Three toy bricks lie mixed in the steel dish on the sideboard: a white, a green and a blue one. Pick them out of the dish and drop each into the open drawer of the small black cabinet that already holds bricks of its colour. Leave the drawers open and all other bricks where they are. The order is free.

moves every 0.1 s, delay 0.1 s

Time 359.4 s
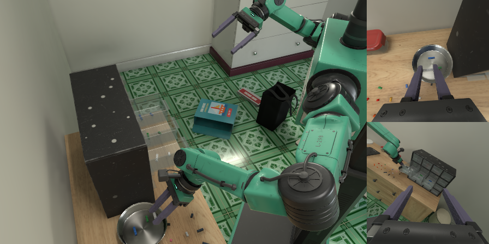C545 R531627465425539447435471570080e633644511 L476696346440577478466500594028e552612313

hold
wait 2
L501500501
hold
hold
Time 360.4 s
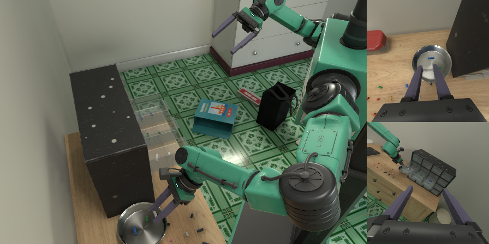C545 R531627465425539447435471570080e633644511 L478692349438576478466500594028e553610312

L518461518498501505500
L521456520498502505500
L521455521498502505500
L519456524498501505500
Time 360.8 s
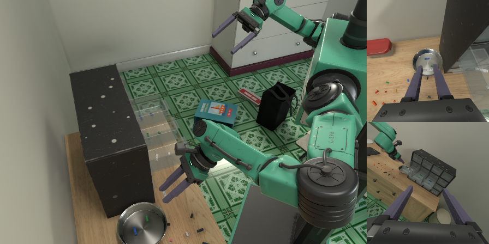C545 R531626465425539447435471570080e633644511 L486675356433571478469500595028e558605311

L515457527498500504500
L509461533
L502467539500499500500
L492477544501498497500e451535531
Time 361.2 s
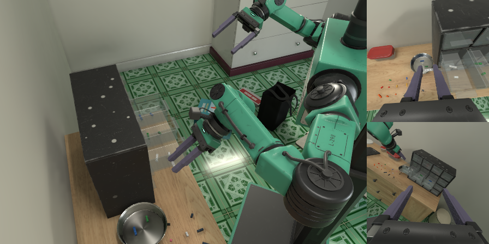C545 R531626465425539447435471570080e633644511 L490658371431568477469500595028e549612315

L484489546502497494500e450533542
L482505541503497492500e461525542
L485519532503498492500
L490528517503499493500
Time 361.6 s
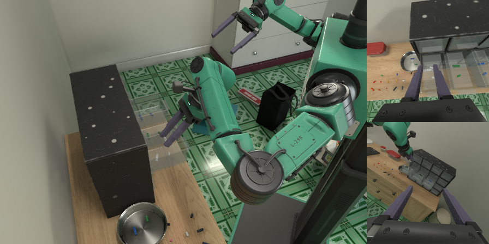C545 R531627466425539447435471570080e633644511 L482660388441577476464501593028e532623331

L495534504504500494500
L498536498503501495500
L498533497502501496500
L498524499502500497500
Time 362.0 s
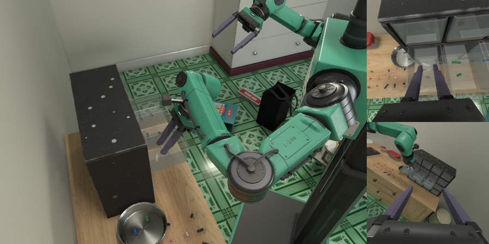C545 R531626465425539447435471570080e634644511 L480676389448583479464501593028e533627332

L499515499501500499510
L500507499500500500508
hold
hold
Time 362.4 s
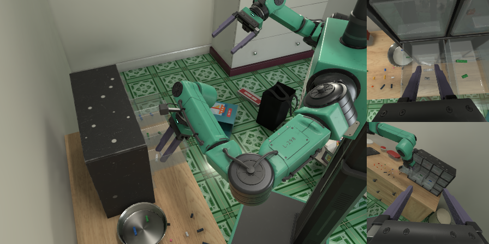C545 R531626465425539447435471570080e633644511 L480679389448583480464500593037e533628332

hold
hold
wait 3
L502492500500500501500
L503482501499500502500
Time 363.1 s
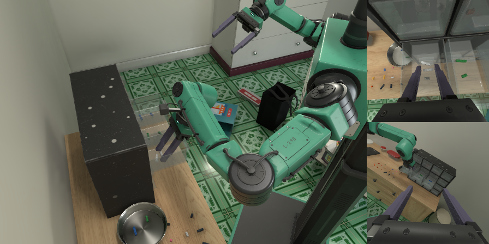C545 R531626465425539447435471570080e633644511 L480678389448583480464500593036e533628332

L503469501498500504500
L505460500498500506500
L509457495498500507500
L512460487497501508493
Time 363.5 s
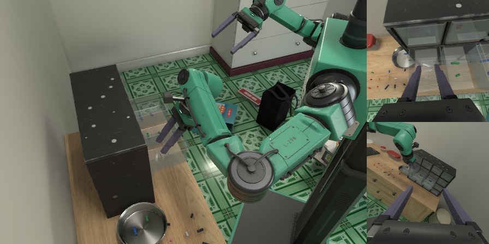C545 R531627465425539447435471570080e633644511 L482662388441578478465499594036e532624331

L516476472497502508500
L519493459497503508500
L517510454497503506500
L510523456498502503500
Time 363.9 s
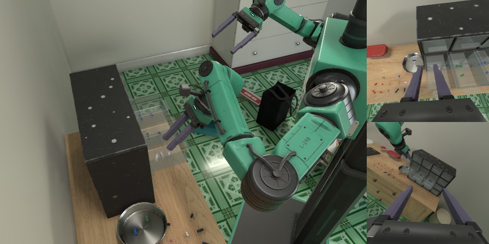C545 R531626465425539447435471570080e633644511 L488656376432570478468499595029e547613316

L498534466500500499500
L488542476502499495500
L481546483502499492500
L478547487503498492500
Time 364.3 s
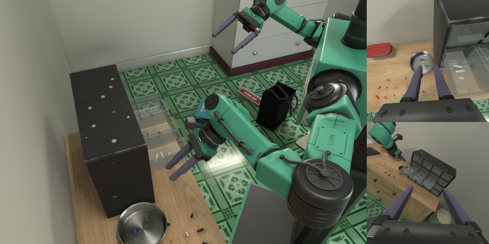C545 R531626465425539447435471570080e633644511 L486673362434572478468500595029e553609312

L479546490503498492500
L481544491503498493500
L482541493502499495500
L484538494501500497500
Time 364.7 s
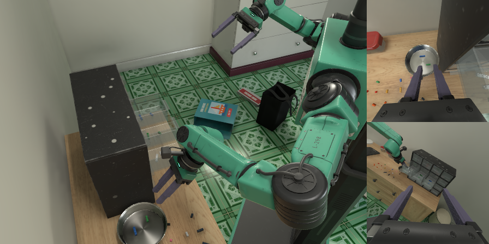C545 R531626465425539447435471570080e633644511 L476693357443579479465500594029e547617316

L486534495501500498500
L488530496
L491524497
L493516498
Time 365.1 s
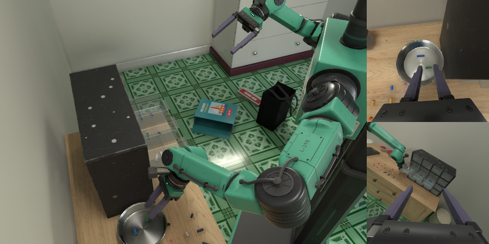C545 R531627465425539447435471570080e633644511 L470708355445581479465500594029e544624319

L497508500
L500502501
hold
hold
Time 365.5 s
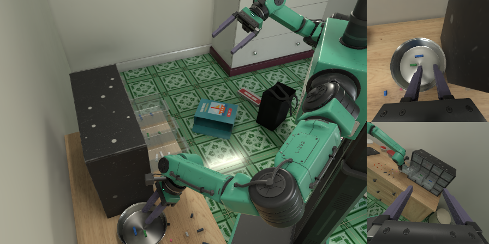C545 R531626465425539447435471570080e633644511 L468711354445581480465500594029e543626320

L501492498500500501500
L502485494499500503500
L504485483497501509500
L505490473495501513500
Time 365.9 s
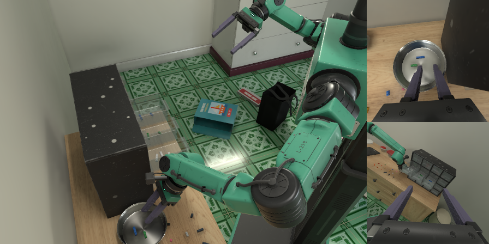C545 R531627465425539447435471570080e633644511 L469707352442579479465500594029e546622318

L502500474496501512500
L498511480497501509500
L495516489
L495517496e492509507
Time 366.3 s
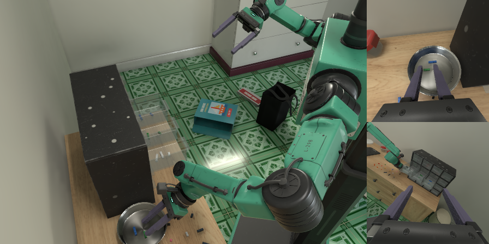C545 R531626465425539447435471570080e633644511 L469709342430567476467500594029e547622316

L498514500e487501509
L499507500500500501500e487494508
L500501498
hold
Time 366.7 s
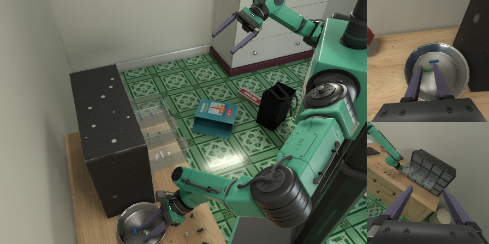C545 R531626465425539447435471570080e633644511 L467714342429567476467499594029e543621319

hold
L501501499499500500472
L501501500
L501501500500500499500
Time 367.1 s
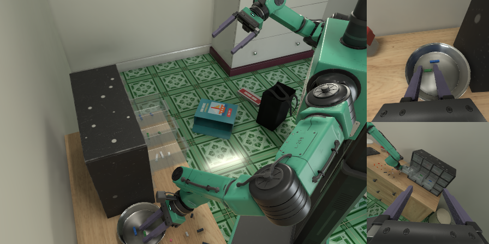C545 R531626465425539447435471570080e633644511 L467714341429566475467500594020e543621320

hold
L502500500
L503496500
L503490501
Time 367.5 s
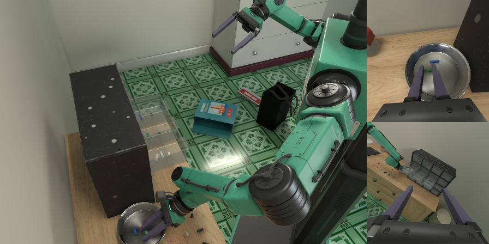C545 R531627465425539447435471570080e633644511 L467714341430567475467500594021e544621319

L505479502
L506471504
L507468506
L508470507500499500500
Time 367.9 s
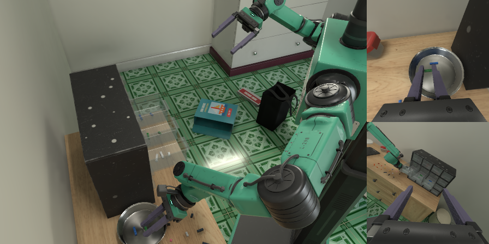C545 R531626465425539447435471570080e633644511 L469704343430567476467500594021e548616315

L506477506
L504486504
L502493502
hold
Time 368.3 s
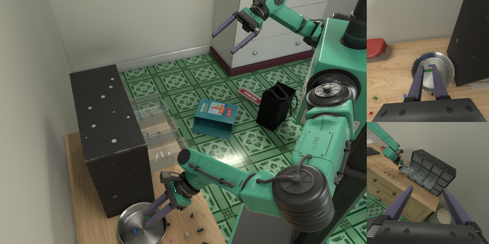C545 R531626465425539447435471570080e633644511 L471696345430567475466500594021e551614313

L501499500
hold
L502498501
L505493503500500501500
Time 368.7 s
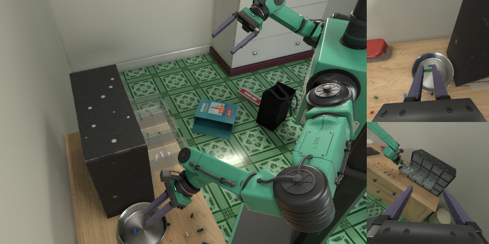C545 R531626465425539447435471570080e633644511 L472695345430567475466500594021e551614313

L509485507
L515473513500501501500
L522464518
L525459521499501501500
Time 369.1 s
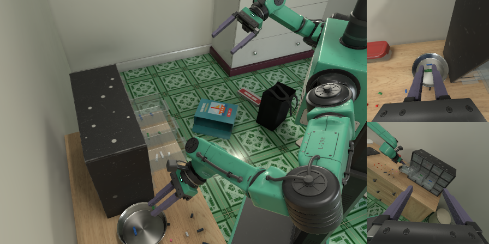C545 R531626465425539447435471570080e633644511 L478685351429566476467499595021e556611311

L525457522499501501500
L522458525500501501500
L519460529
L513464535
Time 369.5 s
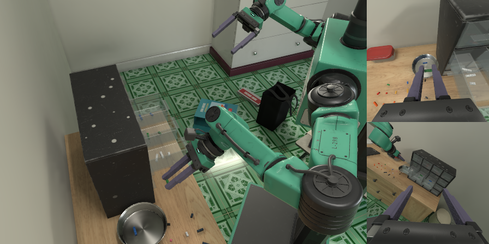C545 R531626465425539447435471570080e633644511 L488667362428565477469499595021e557610310

L505469542
L496477547500499499500e448507534
L489485550500499498500e447504544
L485491550500499498500e453503547
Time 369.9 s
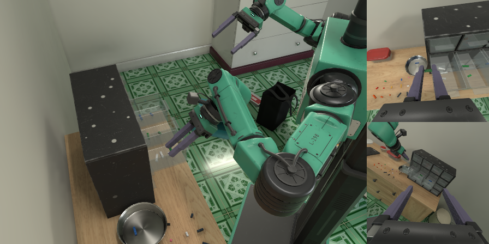C545 R531626465425539447435471570080e634643511 L486657382429567476468500595021e537613324

L482494549501498498500
L481495549502498498500
L481498548502499498500
L482508541502499499500
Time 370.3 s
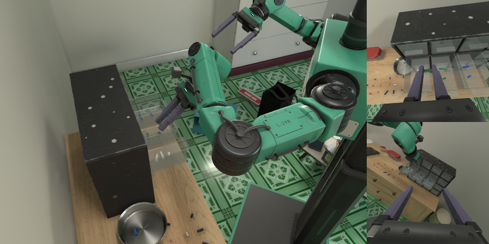C545 R531626465425539447435471570080e633644512 L478655403433570474464501593021e523614346

L485520531502500499500
L489530517502501498500
L494535504
L497536498501500499500
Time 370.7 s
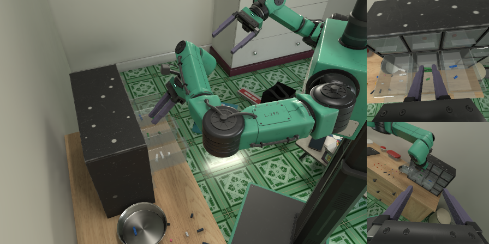C545 R531627466425539447435471570080e633644512 L473667412435572475464500593021e520619356

L497533497501500499500
L498525497
L499515498501501500510
L500507499501500500508
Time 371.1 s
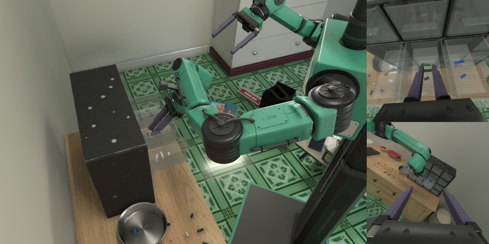C545 R531627465425539447435471570080e633644512 L471678412436573475464500593029e521623355

hold
hold
hold
hold
L501493500
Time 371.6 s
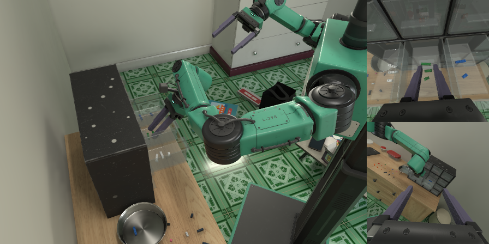C545 R531626465425539447435471570080e633644512 L471678411436573475464500593029e521623356

L502484500500501500500
L503471500500500501500
L505462500499500501500
L507458496499500502500
